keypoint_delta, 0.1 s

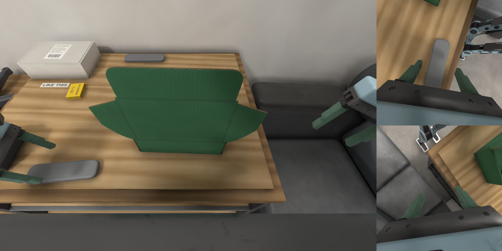R 346 321 207, -27 96 -3, -88 -23 42, 76. L -369 388 161, 43 90 7, 12 2 -99, 81. Base. Head 0 55. Camera 1290, 0 82 58, 100 0 0

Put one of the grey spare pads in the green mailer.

R500501502501500498501500499 L501508500498500500499500500 B500500500 E499500
